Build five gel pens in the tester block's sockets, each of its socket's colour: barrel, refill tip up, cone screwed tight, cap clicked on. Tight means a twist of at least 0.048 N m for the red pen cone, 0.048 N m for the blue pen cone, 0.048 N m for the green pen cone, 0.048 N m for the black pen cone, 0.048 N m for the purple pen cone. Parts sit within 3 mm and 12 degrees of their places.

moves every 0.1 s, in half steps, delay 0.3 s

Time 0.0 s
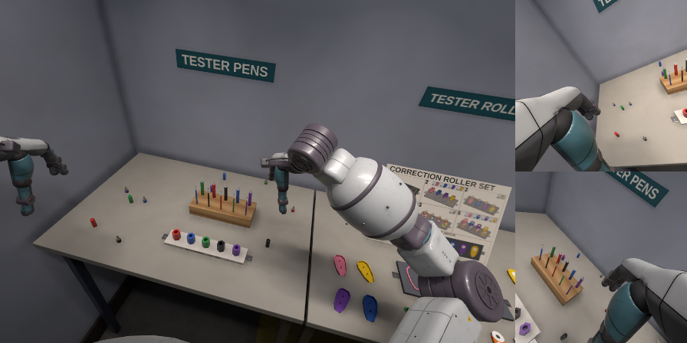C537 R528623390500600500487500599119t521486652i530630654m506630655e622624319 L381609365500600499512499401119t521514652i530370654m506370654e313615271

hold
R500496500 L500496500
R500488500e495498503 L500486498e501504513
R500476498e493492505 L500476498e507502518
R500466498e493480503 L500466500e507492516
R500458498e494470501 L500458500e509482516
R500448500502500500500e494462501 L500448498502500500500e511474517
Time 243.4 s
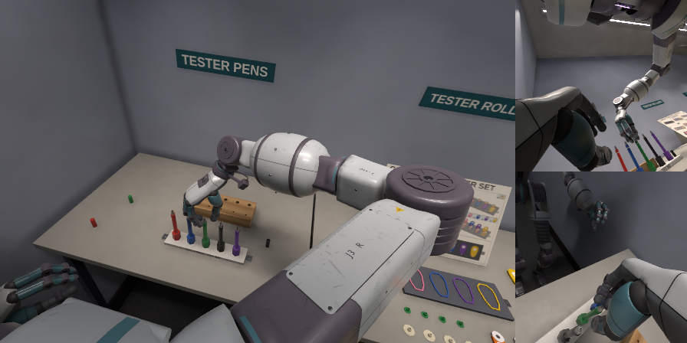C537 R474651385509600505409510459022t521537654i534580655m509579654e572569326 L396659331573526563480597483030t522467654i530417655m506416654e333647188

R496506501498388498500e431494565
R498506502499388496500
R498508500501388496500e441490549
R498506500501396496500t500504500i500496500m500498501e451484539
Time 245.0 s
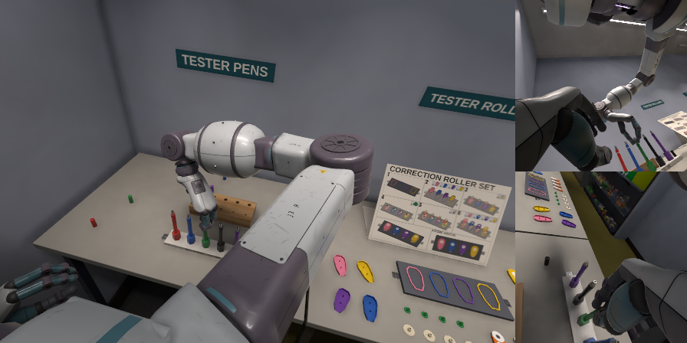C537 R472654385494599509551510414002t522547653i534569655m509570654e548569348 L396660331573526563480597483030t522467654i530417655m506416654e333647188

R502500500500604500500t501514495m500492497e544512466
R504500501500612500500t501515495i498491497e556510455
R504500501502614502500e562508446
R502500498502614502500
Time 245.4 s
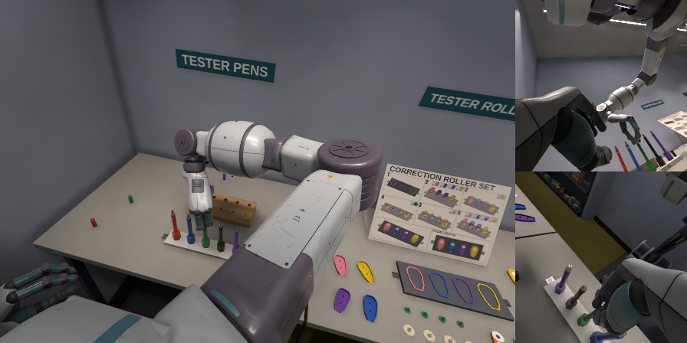C537 R473654386501599510494510401002t522547653i534569654m509570654e554571344 L396660331573526563480597483030t522467654i530417655m506416654e333647188

R504500499502612502500e568496428
R504500499502610502500
R502500500502604502500e555480432
R500500498502594502500
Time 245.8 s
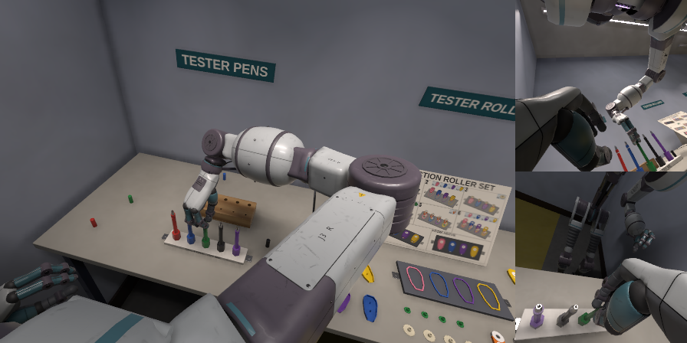C537 R473654385510599506421511439001t522547653i534568654m509570654e567571332 L396660331573526563480597483030t522467654i530417655m506416654e333647188

R500498498502586502500e533470450
R500500500504578503500
R500500500504568503500e517464467
R500500498502562502500
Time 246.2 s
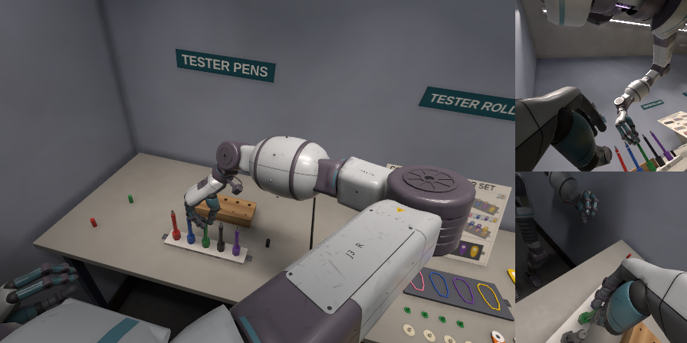C537 R474654385511599498401512507001t522547653i534568654m509570655e576566320 L396660331573526563480597483030t522467654i530417655m506416654e333647188

R500498498502560500500
R500498500502560500500e510492484
R500498500502560500500
R500500500502562500500
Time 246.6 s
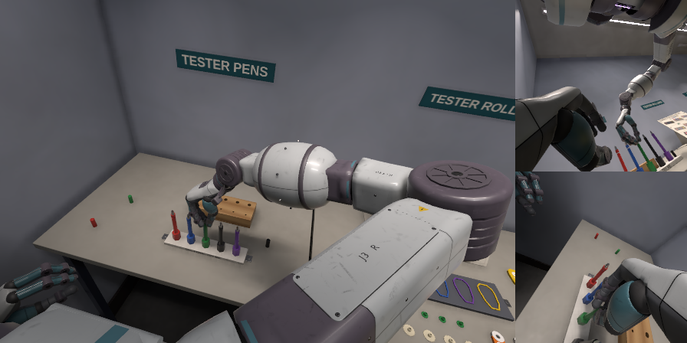C537 R474654384509599493416511553001t522547653i534568654m509570655e579559315 L396660331573526563480597483030t522467654i530417655m506416654e333647188

R498500500502562498500
R498500500500568498500e492516517
R498498500500574498500
R498500500500578498500e476512538
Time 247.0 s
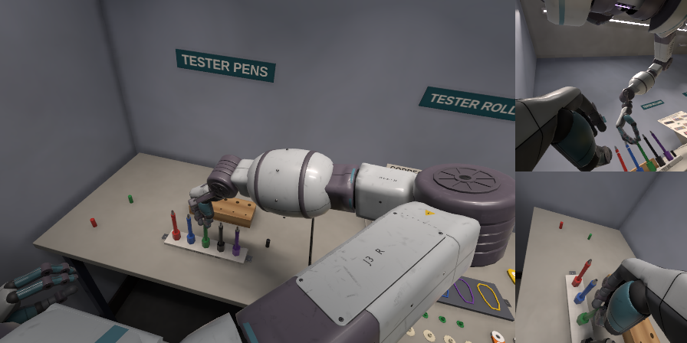C537 R473654384505599490449511585001t522547653i534568654m509570655e580561314 L396660331573526563480597483030t522467654i530417655m506416654e333647188

R498498502500588498500e467506552
R498500502500596498500e451508567
R496504499500602498500e439512579
R496500501501606496500
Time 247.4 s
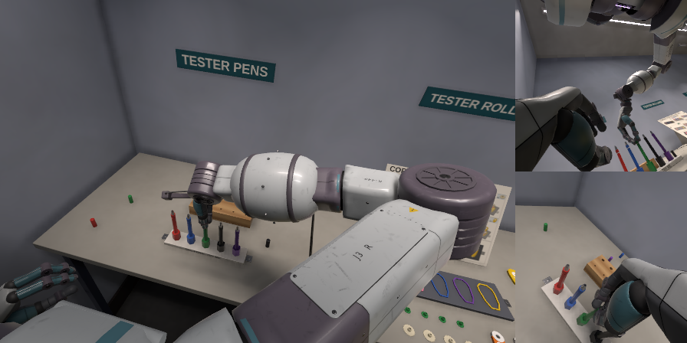C537 R473653384498599489507511599001t522547653i534568654m509570655e575564321 L396659331573526563480597483030t522467654i530417655m506416654e333647189

R498500500499592496500e436516571
R498500500499570496500t501513496i498493498m499493497
R500500500498540498500t500505498i499497499m500497499
Rt500499500i500500499m500501500
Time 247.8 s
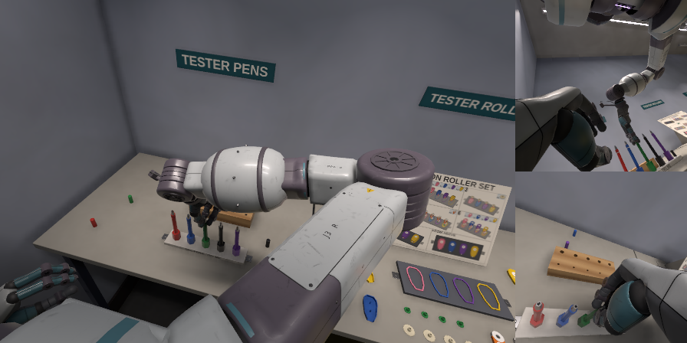C537 R472654385491599493572511568001t522547653i534568654m509570655e563567336 L396660331573526563480597483030t522467654i530417655m506416654e333647188

R500500498i500501500
Ri500501500m500501500
Rt500500499i500501500m500501500
Rt500498500i500502500m500502500
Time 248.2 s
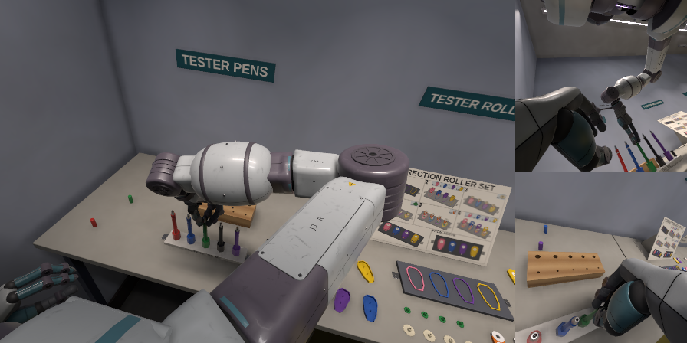C537 R472654385490599495583511555005t522545653i535569654m509571655e560569339 L396659331573526563480597483030t522467654i530417655m506416654e333647188

Rt500494500i500507500m500507500
Rt500491500i500510499m500510499
Rt500494500i499509499m500509499
Ri499504500m500503500
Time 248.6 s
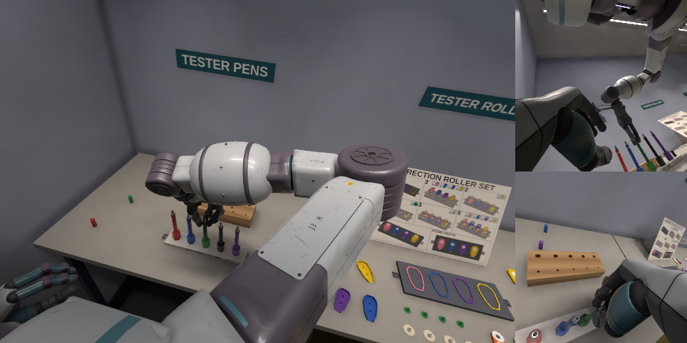C537 R472654385491599494583511555010t521543653i535573655m509574655e559569339 L396660331573526563480597483030t522467654i530417655m506416654e333647188

Ri499500501m500499501
hold
R500498500500482500500m500498500e506488491
R500496500500458500500i500499500
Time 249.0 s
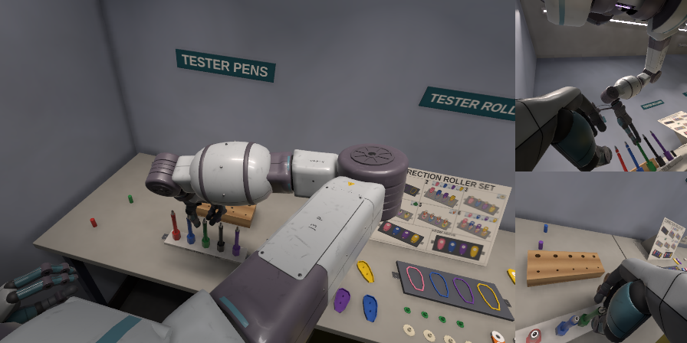C537 R472654385491599494583511555024t521537653i534581654m509581655e559569339 L396660331573526563480597483030t522467654i530417655m506416654e333647188

R502494500500428500500e547480453
R502496498500402500500
R502492498500394502500e568484420
R505492497500398502500e559484420
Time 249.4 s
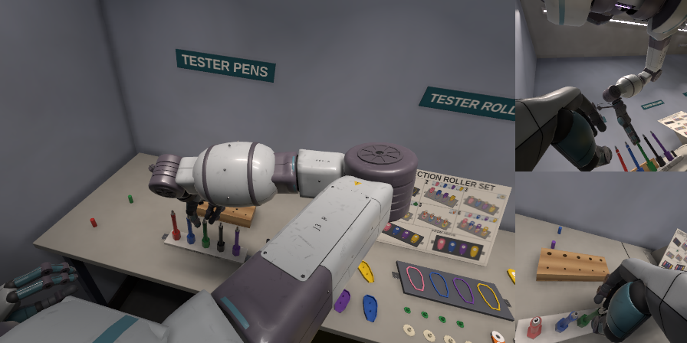C537 R472653385494599491563511577022t521537653i533579655m509579655e564566334 L396660331573526563480597483030t522467654i530417655m506416654e333647188

R504494501502406502500e550488429
R502496500501414504500
R502498500499420504500
R502498500500426502500e514480474
